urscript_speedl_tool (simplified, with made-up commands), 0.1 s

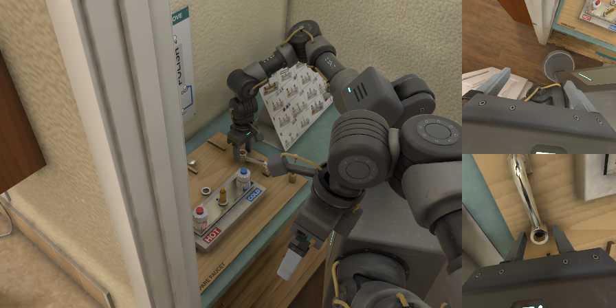R 35 1090 1141, 0 100 -1, -65 -1 -76, 52. L 109 575 401, -21 98 2, 55 10 83, 110. Base. Camera 1129, 0 69 72, 100 0 0

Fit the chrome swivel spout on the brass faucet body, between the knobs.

right: speedl(in_tool([0.000, 0.000, 0.000, 0.00, 0.00, 0.00]), a=5)
right: rq_move(135)
left: speedl(in_tool([0.000, 0.000, 0.000, 0.00, 0.00, 0.00]), a=5)
left: rq_move(0)
set_base([0.000, 0.000, 0.00])
